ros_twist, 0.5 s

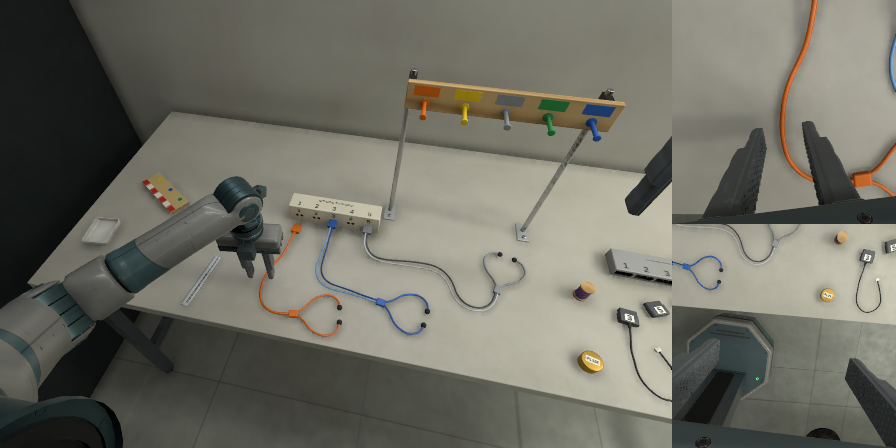R 483 -294 509, 0 0 -100, 0 -100 0, 128. L 534 318 49, 3 1 -100, 20 -98 0, 38. Camera 129 20 808, 61 17 -78, 27 -96 0

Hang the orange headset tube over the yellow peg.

right_twist: {linear: {x: 0.001, y: 0.001, z: 0.000}, angular: {x: 0.00, y: 0.00, z: 0.00}}
right_gripper: {position: 0.128}
left_twist: {linear: {x: -0.013, y: 0.002, z: -0.062}, angular: {x: -0.01, y: 0.02, z: 0.02}}
left_gripper: {position: 0.038}
